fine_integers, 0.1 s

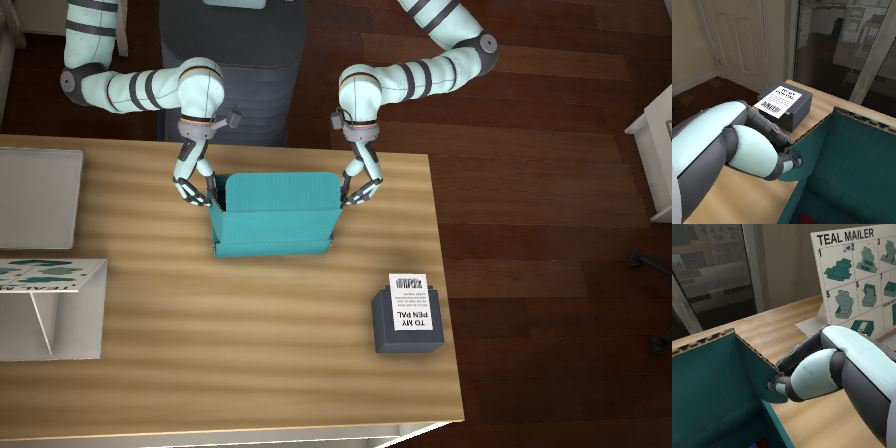R 547 -51 174, 47 50 -73, 62 -77 -12, 0, tips 14 33 104, 17 44 106, 5 43 105. L 539 203 174, 50 -47 -72, -58 -81 12, 0, tips 14 -32 104, 18 -42 106, 6 -42 104. Base. Camera 1066 -64 1221, -40 21 -89, 7 98 19
54654,-5064,17418,-25030,-8147,-9173,0,1361,3315,10433,1704,4376,10578,478,4323,10465,53886,20309,17382,25352,-7466,9432,0,1428,-3183,10396,1805,-4228,10557,585,-4214,10436,0,0,0

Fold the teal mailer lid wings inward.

53982,-3538,17160,-24985,-6400,-10416,0,1932,5889,9101,1612,2435,9661,417,3410,9918,53351,18919,17202,25204,-5679,10727,60,1799,-5654,9171,1589,-2530,9636,436,-3270,9930,1,-5,-2
